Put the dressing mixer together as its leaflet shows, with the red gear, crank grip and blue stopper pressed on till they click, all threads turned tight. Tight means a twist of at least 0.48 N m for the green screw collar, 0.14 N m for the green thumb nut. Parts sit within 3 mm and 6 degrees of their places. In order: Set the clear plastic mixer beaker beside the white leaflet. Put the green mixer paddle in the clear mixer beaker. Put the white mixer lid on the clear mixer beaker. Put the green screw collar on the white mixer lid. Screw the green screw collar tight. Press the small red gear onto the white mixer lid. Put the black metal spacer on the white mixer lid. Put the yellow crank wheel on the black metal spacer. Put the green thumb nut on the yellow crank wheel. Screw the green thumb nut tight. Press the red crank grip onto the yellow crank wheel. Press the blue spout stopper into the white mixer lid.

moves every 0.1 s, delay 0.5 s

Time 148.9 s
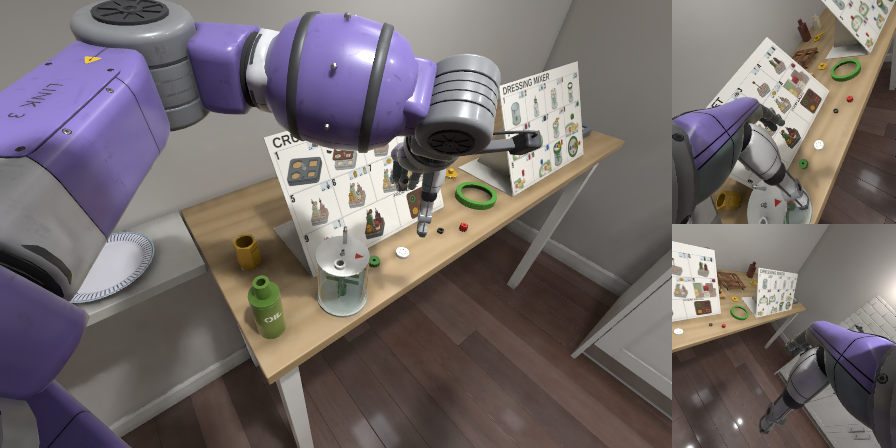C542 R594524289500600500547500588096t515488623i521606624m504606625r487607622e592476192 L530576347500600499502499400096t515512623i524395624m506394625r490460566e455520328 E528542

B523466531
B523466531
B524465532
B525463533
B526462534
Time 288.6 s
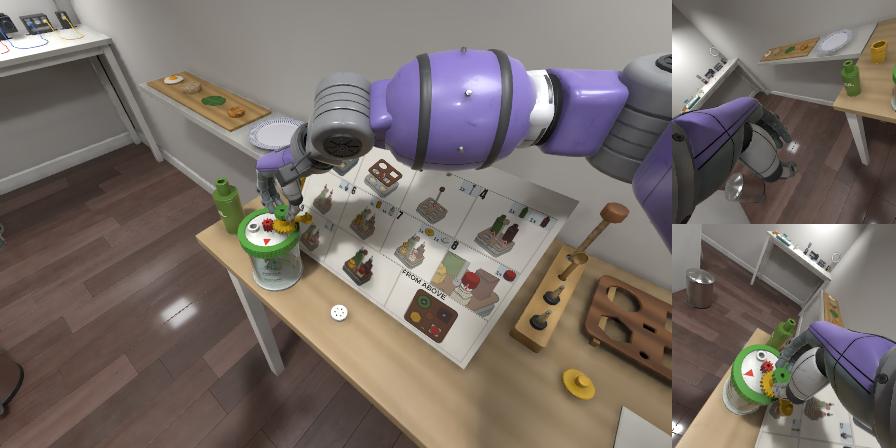C546 R476587342494600499435497576019t514530624i524564625m506564625r490542556e571532313 L398566302500600500530500404028t515475624i524432625m506432625r490459566e374529210 E488546

R500503501500555498500
R499504501500555498500
R500503500500542499500
R501502501500522499500
Rt504519494m500490496r500501499
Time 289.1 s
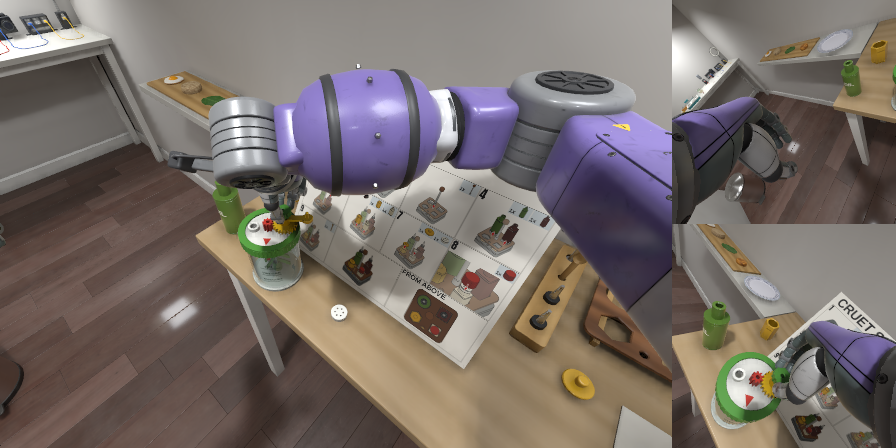C546 R476586342495600505528497596019t514530624i524563625m506564625r490542556e550537317 L398566302500600500530500404028t515475624i524432625m506432625r490459566e374529210 E488546

hold
hold
R501501501t501510497i499496499m499495498e499491500
R501500501t499500500i500499500m499500500r500499501e499488500
Rt499499500i500501500m500501500
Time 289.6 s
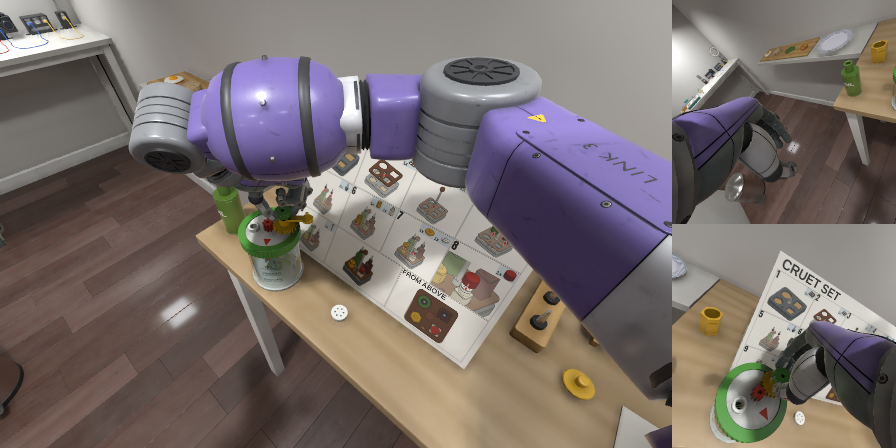C546 R476587342500600507583496556019t514530624i524563625m506564625r490542556e529534315 L398566302500600500530500404028t515475624i524432625m506432625r490459566e375529210 E488546

Rt500499500i500502500m500502500
R500499500t500499500i500503500m500503500
R500498500500496500500t500498500i500503500m500503500e501490500
R500498501501478500500t500494500i500506500m500506500r500499503e515476502
R501499501500459500500t501495500r500499505
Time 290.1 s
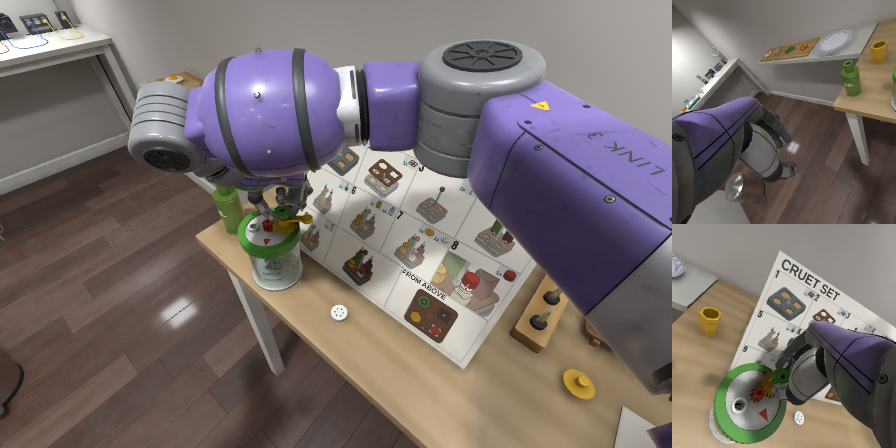C546 R476586342500600507583496556021t514528624i524564625m506565625r490543556e528531315 L398566302500600500530500404028t515475624i524432625m506432625r490459566e374529210 E488546

R502500499499449500500r500498506e544482504
R502500500500447500500i499502500r500499506
R501499500500446501500r500499505
R500500500499446501500r500500503
R500499501500446501500
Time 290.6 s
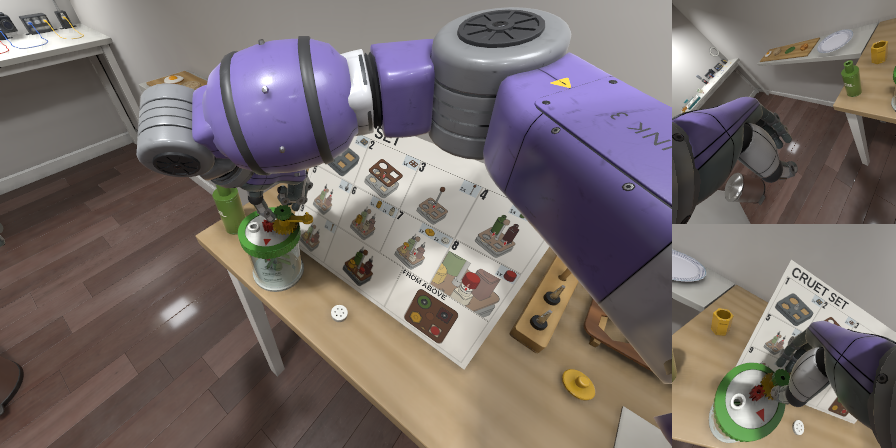C546 R476586342499600507568495573031t514523624i524569625m506570625r490542558e531526316 L398566302500600500530500404028t515475624i524432625m506432625r490459566e375529210 E488546

R500500501500447501500e544501491
R501500501500452501500
R500499502500458501500
R500500502500462501500
R500499502500464501500
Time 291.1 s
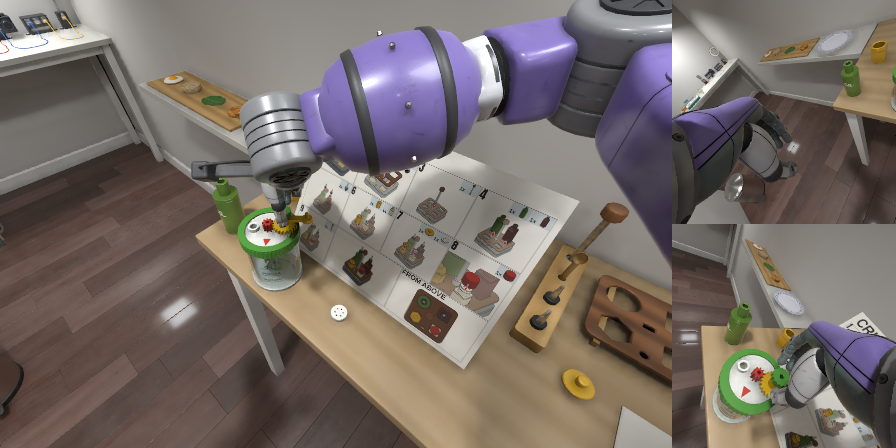C546 R476586342495600502478497597036t515521624i523572625m506572625r490540566e556521316 L398566302500600500530500404028t515475624i524432625m506432625r490459566e374529210 E488546

R500499503500466501500
R499500502499466501500e496530504
R499500501499461500500e488544505
R500501501500456500500
R499500501500452501500
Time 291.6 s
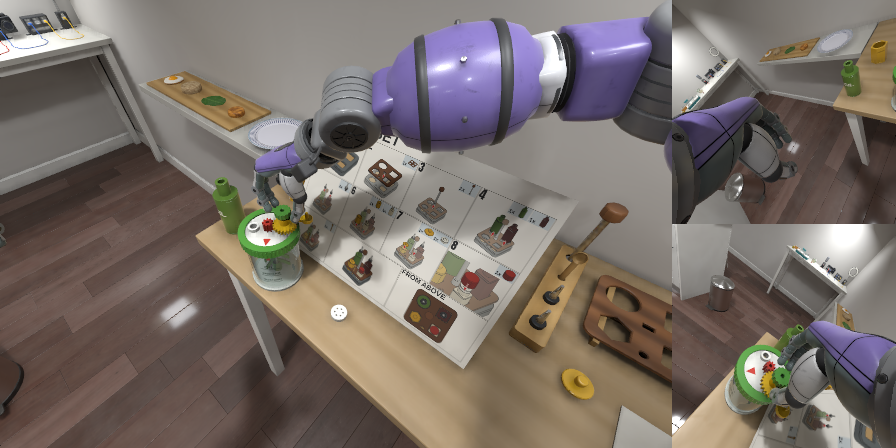C546 R476586342495600498414496551036t515521624i523572625m506572625r490540566e570521313 L398566302500600500530500404028t515475624i524432625m506432625r490459566e374529210 E488546

R499501500500448500500
R498501500500447500500
R498501500500447500500e429494502
R499499499501462499500
R500498500501484499500
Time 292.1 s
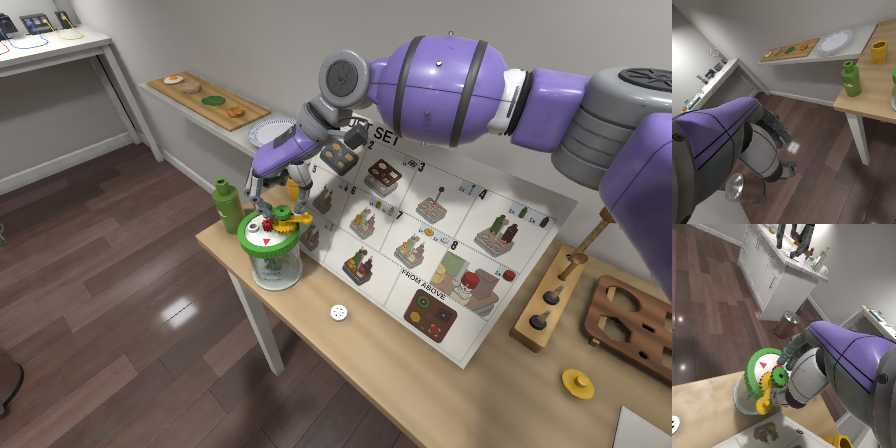C546 R476586343497600494402496481036t515521624i523572625m506572625r490540566e566536315 L398566302500600500530500404028t515475624i524432625m506432625r490459566e374529210 E488546

R501499500501496499500
hold
Rt500501500
Rt500505500i500497500m500496500
R500501500
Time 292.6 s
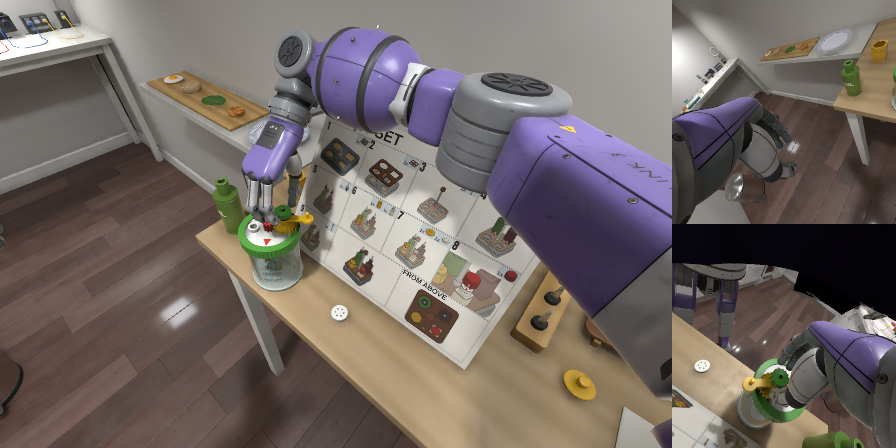C546 R476586342501600493447495416036t515521624i523572625m506572625r490540566e537537316 L398566301500600500530500404028t515475624i524432625m506432625r490459566e375529210 E488546

R501501500i500497500m500496500
Rt500503500i500497500m500496500
Rt500503500i500497500m500496500
Rt500503500i500497500m500496500
Rt500499500i500497500m500496500
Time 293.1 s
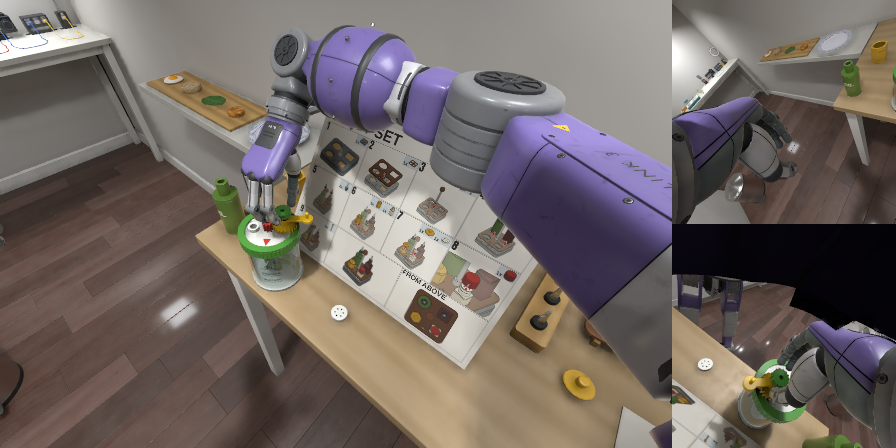C546 R476586342502600493447495415032t515524624i523571625m506570625r490540566e535537316 L398566302500600500530500404028t515475624i524432625m506432625r490459566e375529210 E488546

Ri500497500m500501500
Ri500497501
Ri500497500
Ri500498500
Rt500506499i500498499m500497499
Rt501510498i500496499m500495499r500500497
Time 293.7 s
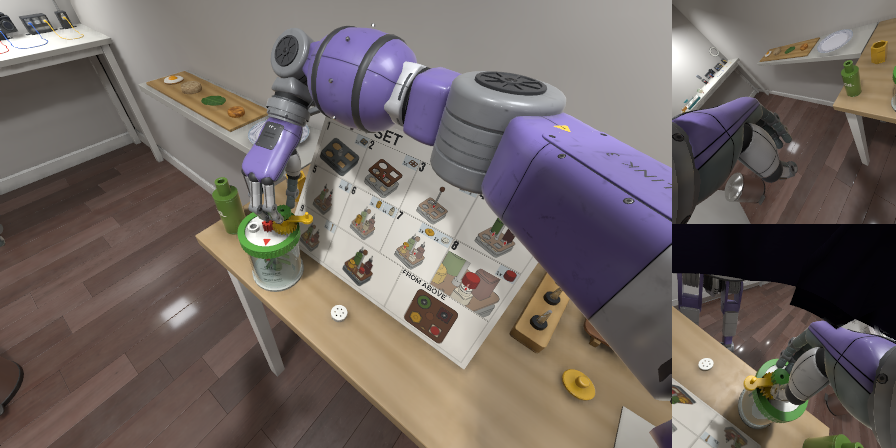C546 R476586342502600493447495415023t515526624i523565625m506565625r490540566e535537316 L398566302500600500530500404028t515475624i524432625m506432625r490459566e374529210 E488546

hold
Rt501510498i499495499m500496499r500500497
Rt501511497i499494498m500495498r500500497
Rt501513497i499493498m500494498
Rr500500497
R500501501500515499500t501514497i499492498m500493498r500501497
R501503501500537499500t501514496
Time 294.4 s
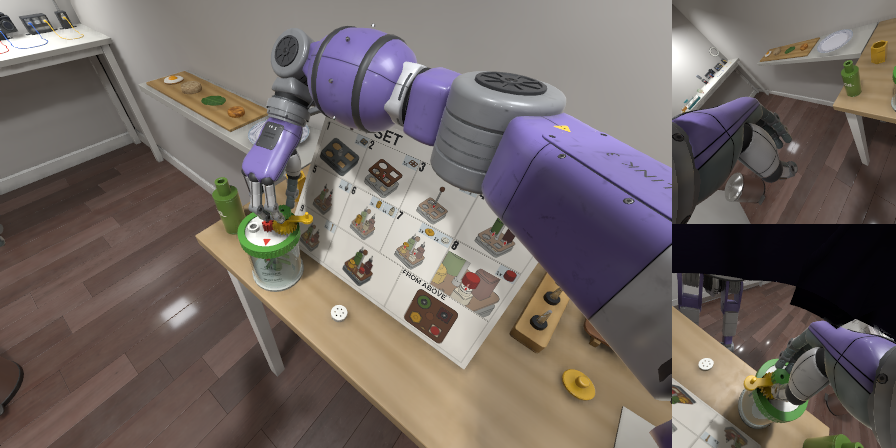C546 R476586342502600493447495415021t515528624i524563625m506564625r490540563e535537316 L398566302500600500530500404028t515475624i524432625m506432625r490459566e374529210 E488546

R502504500500550500500t501516495m500492497r500501498
R502503500500555501500t501518495i498490497m499491497r500501498
R501503500500555501500t502519494i498489496m499490496
R501502500500555500500m499489496r500501499
R502503501501552500500r500501499
R502503500503550500500
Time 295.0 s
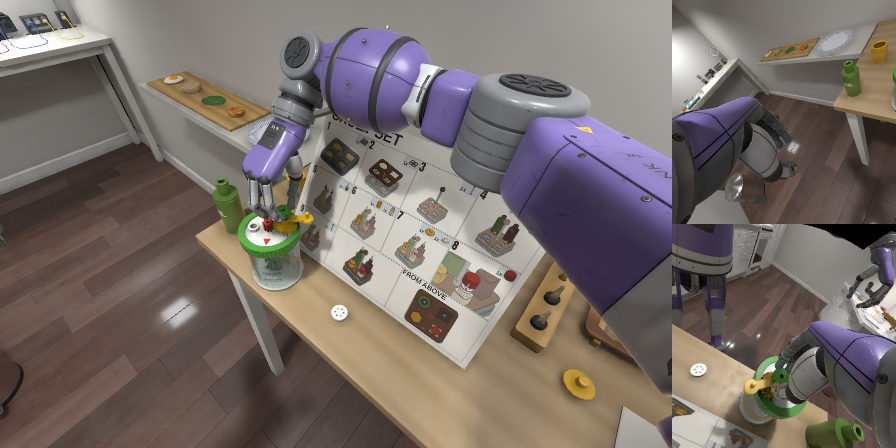C546 R476586342502600493429497430019t515529624i524563625m507564625r490541558e545538317 L398566302500600500530500404028t515475624i524432625m506432625r490459566e375529210 E488546

R502503499502550500500
R500503499499556501500
R499503500499558502500
R500503501500558501500
R501503501500556500500
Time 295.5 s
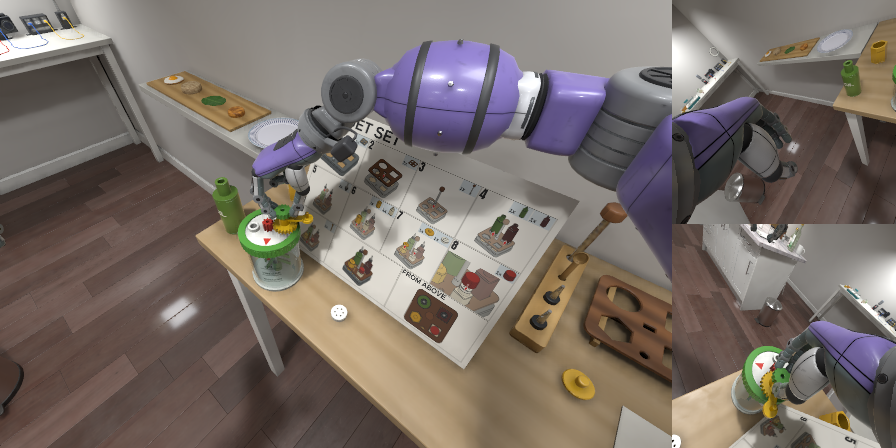C546 R476586342496600496402497522018t515529624i525562625m506564625r490542556e571534314 L398566302500600500530500404028t515475624i524432625m506432625r490459566e374529210 E488546

R500503500500555499500
R500503500501555498500t503520494m500490496
R501503500501555498500
R501503500500555499500
R500504500499553499500
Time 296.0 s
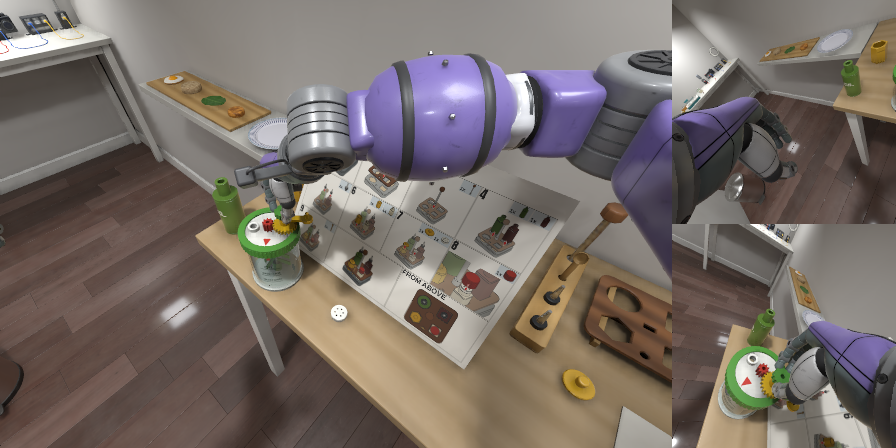C546 R476586342493600501463496593019t515529624i525562625m506564625r490543556e565533315 L398566302500600500530500404028t515475624i524432625m506432625r490459566e374529210 E488546

R501503500500538498500
R501503500500517498500
hold
hold
R501501500500500499500t503519494i498492498m500492497e498491499
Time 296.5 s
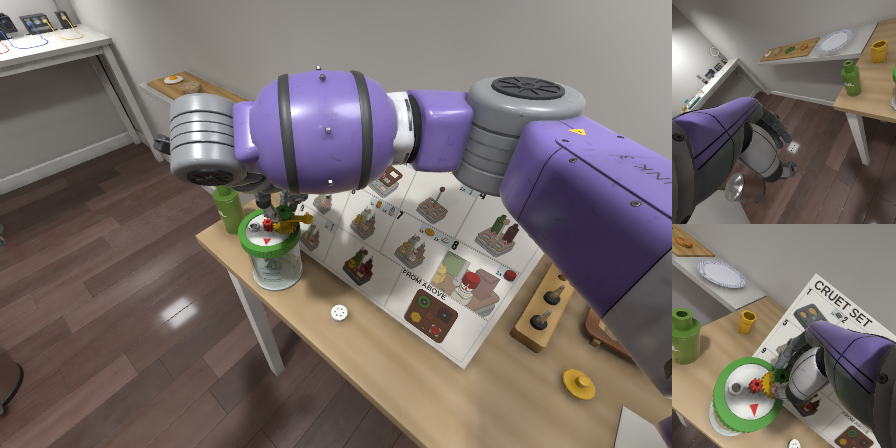C546 R476586342497600507559497581019t515529624i524562625m506563625r490543556e538539317 L398566302500600500530500404028t515475624i524432625m506432625r490459566e375529210 E488546

R501500500t501509498i499496499m500496499e498488499
Rt499500500i500500499m499500500
Rt500499500i500501500m500501500
R501499500t500499500i500502500m500502500
R500498499500496500500t500499500i500502500m500503500e502489501
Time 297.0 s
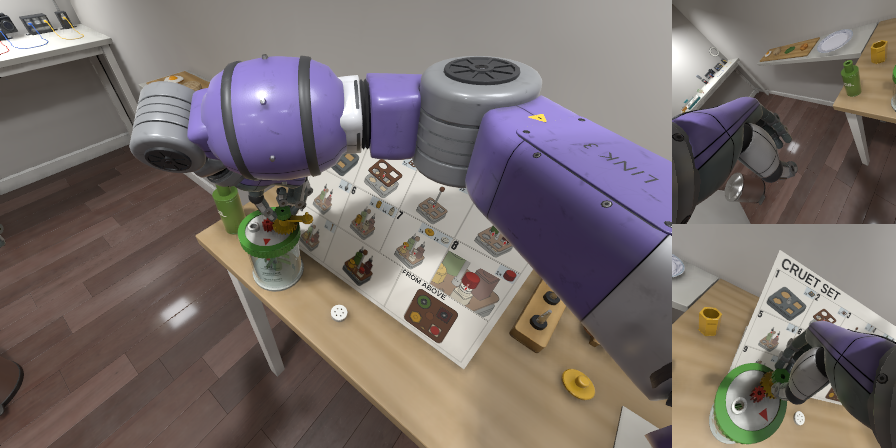C546 R476587342500600507582496556019t515529624i524562625m506563624r490543556e529534315 L398566302500600500530500404028t515475624i524432625m506432625r490459566e374529210 E488546

R500498500500478500500t500497500i500504500m500504500e515476502
R501499501500459500500t500494499i500507500m500506500r500498504
R502499500500449500500t500496500r500497506e544482504
R502501499500447500500i499505500m500504500r500498508
R500500500500446500500
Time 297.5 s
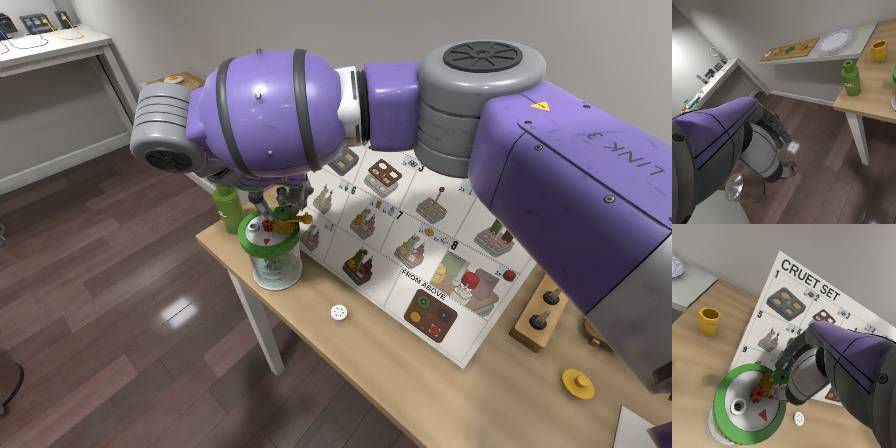C546 R476586342500600507582496556023t515526625i525564625m506564625r490543556e528531315 L398566302500600500530500404028t515475624i524432625m506432625r490459566e374529210 E488546

R500499501500447501500r500500504
R500500501499446501500
R501500500500447501500e544501491
R501500501500451501500r500500501
R500499501500457501500
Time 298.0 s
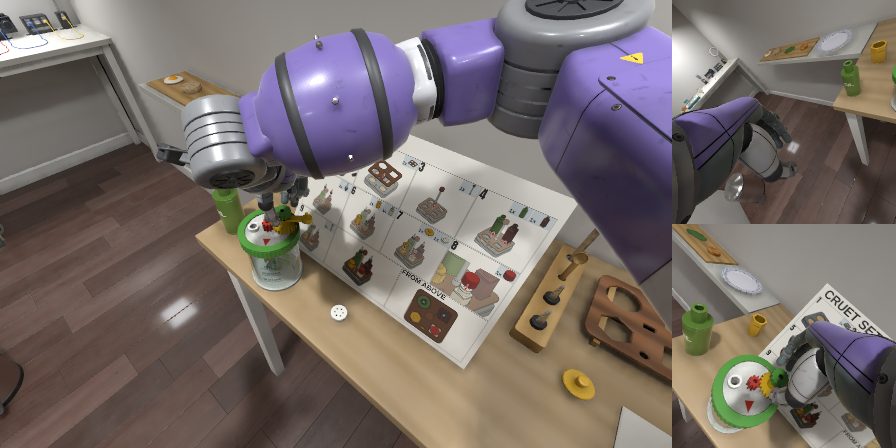C546 R476586342496600506526495596035t515521624i524571625m506571625r490540562e545521317 L398566301500600500530500404028t515475624i524432625m506432625r490459566e374529210 E488546

R499500502499462501500
R500500502500465501500
R500499503500467501500
R499499502500466500500e496529503
R499500501500461500500e488544505
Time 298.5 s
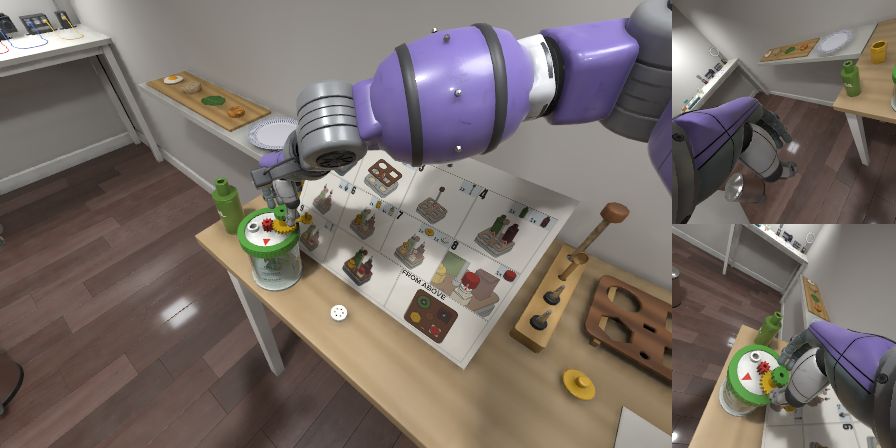C546 R476586342494600500436496577036t515521625i524572625m506572625r490540566e568521314 L398566301500600500530500404028t515475624i524432625m506432625r490459566e374529210 E488546

R500501501500455500500
R500502500500451500500
R499500500500447501500
R498501500500447500500
R498501500500447499500e428493501
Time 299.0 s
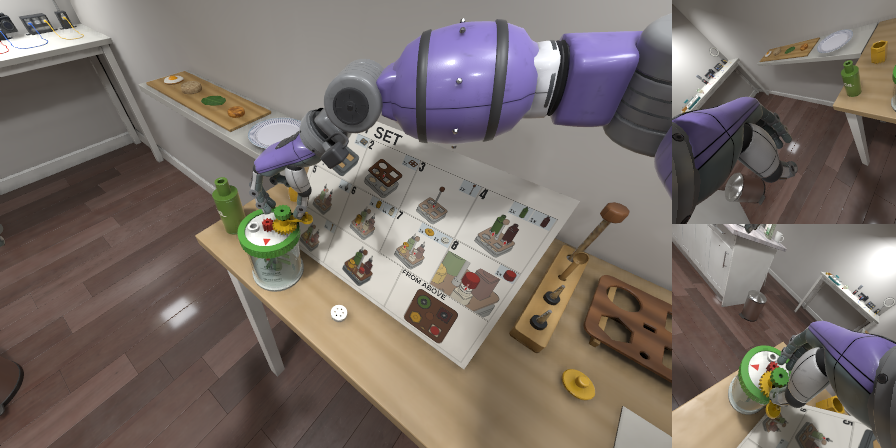C546 R476586342495600496403496523036t515521625i524572625m506572625r490540566e570527314 L398566302500600500530500404028t515475624i524432625m506432625r490459566e374529210 E488546

R499499499500462499500
R500498499501482499500
hold
R501500501
hold
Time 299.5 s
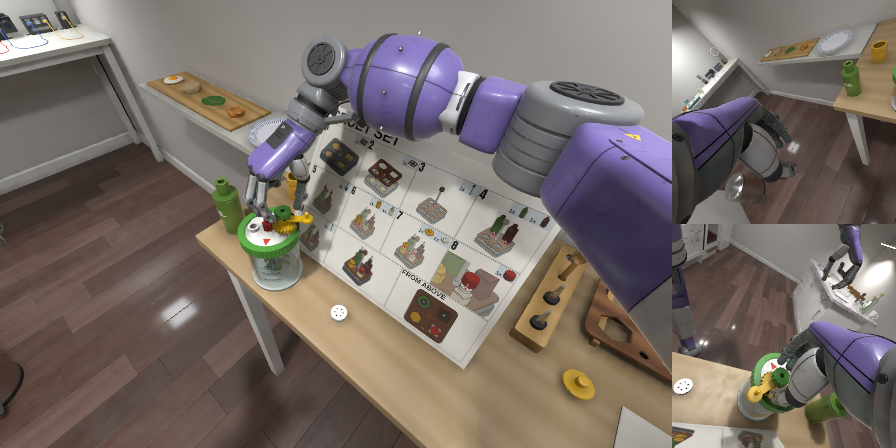C546 R476586342499600493422495438036t515521625i524572625m506572625r490540566e549539317 L398566302500600500530500404028t515475624i524432625m506432625r490459566e374529210 E488546

Rt500502500
R499500501t500506500i500497501m500496501
R499501501
Rt500505500i500496500m500495500
R500501501t500505500i500494500m500494500
